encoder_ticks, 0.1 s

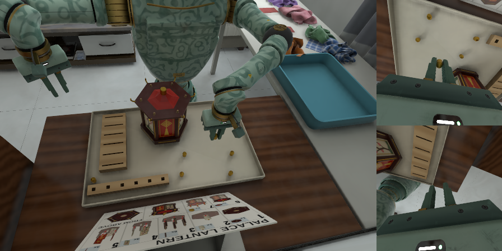R joints 130 76 -94 105 -131 139 -51, 449 -419 267, 0 1 -100, 49 -87 0, 20. L joints 112 10 -100 67 132 -103 88, 602 47 142, 1 2 -100, 0 -100 -2, 15. Torso joints 215. Base. Camera 954 -163 721, -57 17 -80, 20 98 7
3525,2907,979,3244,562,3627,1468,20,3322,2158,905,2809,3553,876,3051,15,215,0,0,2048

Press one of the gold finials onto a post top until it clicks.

3526,2908,979,3245,561,3627,1468,20,3392,2130,916,2839,3634,832,3127,0,215,0,0,2048
